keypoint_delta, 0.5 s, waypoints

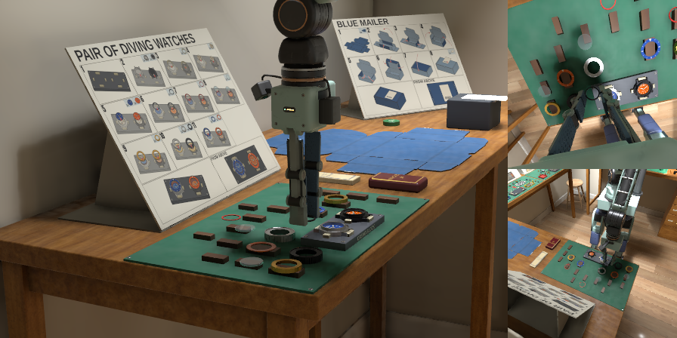R 68 340 1198, 0 100 0, 47 0 88, 31. Base. Camera 399, 0 23 97, 100 2 0

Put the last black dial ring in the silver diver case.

R543509520504501505499500497 B500500500
